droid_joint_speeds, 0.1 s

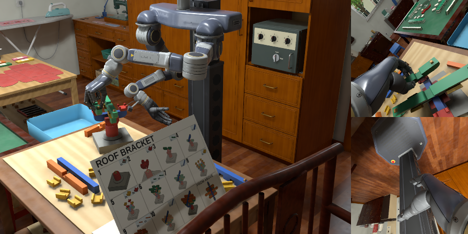R joints -3 -34 9 112 39 -115 77, 85 -82 763, -42 90 -13, -31 -27 -91, 96, tips 15 -12 123, 21 106 124, 4 106 125, -13 107 122, -28 104 102. L joints 29 91 -85 86 69 -64 36, 581 54 1004, 1 1 -100, -91 41 -1, 14, tips 16 -32 124, 24 -62 125, 6 -61 125, -10 -43 56, -22 -42 51. Torso joints 560. Base. Camera 1363 1392 1606, -62 -68 -40, -73 68 -3

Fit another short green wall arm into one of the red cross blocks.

[0.00, 0.00, 0.00, 0.00, 0.00, 0.00, 0.00, 0.00, 0.000, 0.000, 0.000, 0.000, 0.000, 0.000, 0.000, 0.000, 0.000, 0.000, 0.000, 0.000, 0.000, 0.000, 0.000, 0.00, -0.01, -0.01, 0.01, -0.01, 0.01, 0.01, 1.00, 0.000, 0.000, 0.000, 0.000, 0.000, 0.000, 0.000, 0.000, 0.000, 0.000, 0.000, 0.000, 0.000, 0.000, 0.000, 0.000, 0.000, 0.000, 0.00]
